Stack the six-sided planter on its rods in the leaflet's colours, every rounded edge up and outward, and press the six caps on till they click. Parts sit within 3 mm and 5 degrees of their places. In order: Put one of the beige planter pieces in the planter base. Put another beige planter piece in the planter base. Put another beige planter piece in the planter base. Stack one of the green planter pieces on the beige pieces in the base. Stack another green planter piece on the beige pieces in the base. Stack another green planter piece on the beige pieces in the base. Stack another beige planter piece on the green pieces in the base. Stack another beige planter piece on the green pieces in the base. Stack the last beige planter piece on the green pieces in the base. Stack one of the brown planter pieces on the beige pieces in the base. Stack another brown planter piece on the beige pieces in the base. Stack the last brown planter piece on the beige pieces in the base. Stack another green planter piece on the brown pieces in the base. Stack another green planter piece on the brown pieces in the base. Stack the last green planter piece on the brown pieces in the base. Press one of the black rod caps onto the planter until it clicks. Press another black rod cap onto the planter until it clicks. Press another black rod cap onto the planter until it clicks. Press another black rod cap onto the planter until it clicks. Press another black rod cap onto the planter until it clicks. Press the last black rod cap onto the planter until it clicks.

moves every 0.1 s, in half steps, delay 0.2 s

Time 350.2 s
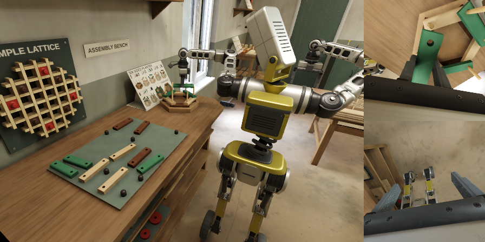C530 R677588521500600500589500454110e717545462 L503612567500600500495500600035e574560559

L470528499
L484522500
L496516499
L498514499
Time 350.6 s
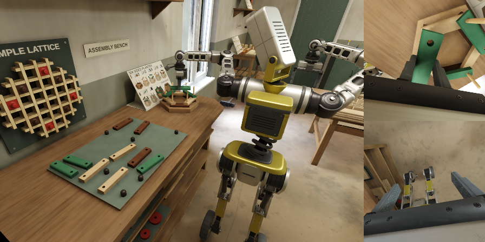C530 R677588521500600500589500454110e717545462 L497617567500600500495500600035e569562561

L500514500
L500514500
hold
hold
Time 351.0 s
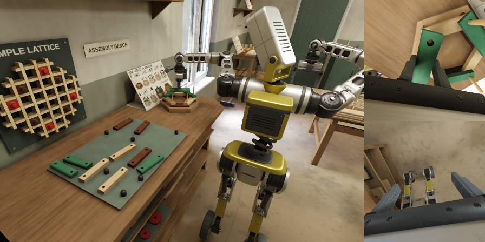C530 R677588521500600500589500454110e717545462 L497620567500600500495500600035e569563561

hold
L500520500
L500542500
L500552500
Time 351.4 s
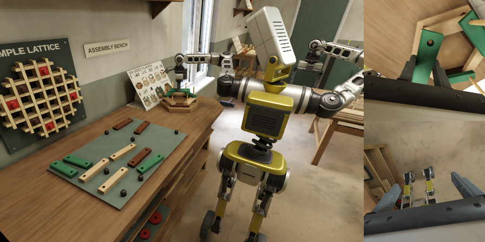C530 R677588521500600500589500454110e717545462 L497621567500600500495500600035e569564561

L500554500
L500552500
L500548500
L501536498
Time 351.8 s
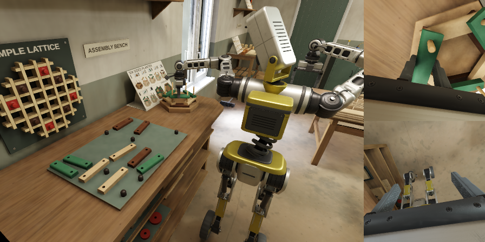C530 R677588521500600500589500454110e717545462 L497633567500600500495500600035e569569562

L501522498500500500513
L500510500
hold
hold
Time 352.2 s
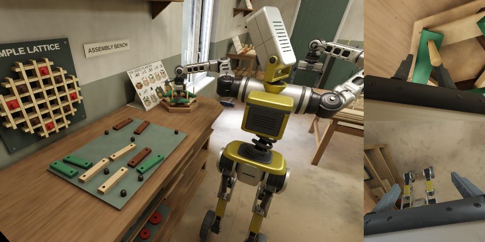C530 R677588521500600500589500454110e717545462 L497640566500600500495500600048e568573563

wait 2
L500470500
L500438500
L500408500
L497396495
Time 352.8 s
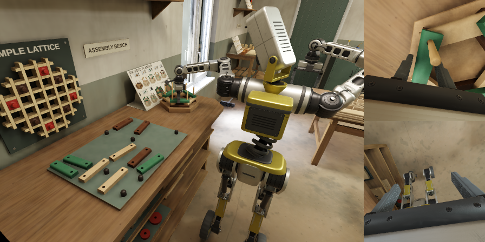C530 R677588521500600500589500454110e717545462 L497638567500600500495500600048e568572563

L482412465500496500500
L465440431500492500500
L452476406500488500500
L445504395498484499500
